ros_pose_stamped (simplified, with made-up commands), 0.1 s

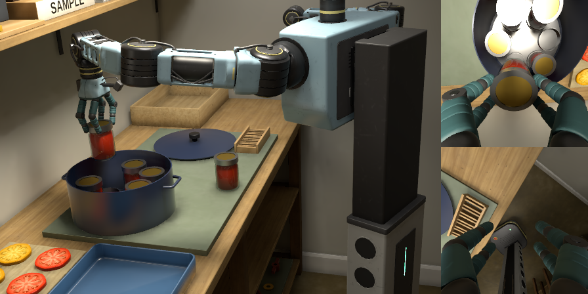R 449 -392 210, 0 0 -100, -55 -84 0, 60, tips 18 -38 131, 19 38 131, -19 39 131, -19 -38 131. L 572 348 254, 0 0 -100, -34 94 0, 53, tips 19 33 130, 19 -36 131, -19 -36 131, -19 34 131. Base. Camera -730 1251 777, 64 -68 -37, -74 -67 -6
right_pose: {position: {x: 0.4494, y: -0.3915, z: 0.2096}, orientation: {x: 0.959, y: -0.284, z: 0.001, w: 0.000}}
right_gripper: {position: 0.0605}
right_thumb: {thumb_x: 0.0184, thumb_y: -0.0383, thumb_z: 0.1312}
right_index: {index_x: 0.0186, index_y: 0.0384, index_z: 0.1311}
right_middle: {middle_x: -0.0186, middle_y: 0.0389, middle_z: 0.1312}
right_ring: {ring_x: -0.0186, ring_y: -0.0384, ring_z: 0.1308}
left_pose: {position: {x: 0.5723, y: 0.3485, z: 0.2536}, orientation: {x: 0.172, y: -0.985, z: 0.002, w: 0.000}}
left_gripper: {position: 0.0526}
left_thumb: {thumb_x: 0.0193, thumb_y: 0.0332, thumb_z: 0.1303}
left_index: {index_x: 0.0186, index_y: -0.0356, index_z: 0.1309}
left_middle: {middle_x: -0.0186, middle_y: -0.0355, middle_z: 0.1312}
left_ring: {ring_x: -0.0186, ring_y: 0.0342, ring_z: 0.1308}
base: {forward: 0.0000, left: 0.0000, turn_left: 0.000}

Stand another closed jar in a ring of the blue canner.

right_pose: {position: {x: 0.4490, y: -0.3921, z: 0.2096}, orientation: {x: 0.959, y: -0.284, z: 0.001, w: 0.000}}
right_gripper: {position: 0.0601}
right_thumb: {thumb_x: 0.0183, thumb_y: -0.0380, thumb_z: 0.1312}
right_index: {index_x: 0.0186, index_y: 0.0381, index_z: 0.1311}
right_ring: {ring_x: -0.0186, ring_y: -0.0381, ring_z: 0.1308}
left_pose: {position: {x: 0.5747, y: 0.3548, z: 0.2544}, orientation: {x: 0.170, y: -0.985, z: -0.002, w: -0.004}}
left_gripper: {position: 0.0382}
left_thumb: {thumb_x: 0.0187, thumb_y: 0.0079, thumb_z: 0.1231}
left_index: {index_x: 0.0186, index_y: 0.0053, index_z: 0.1162}
left_middle: {middle_x: -0.0186, middle_y: 0.0055, middle_z: 0.1164}
left_ring: {ring_x: -0.0186, ring_y: -0.0053, ring_z: 0.1162}
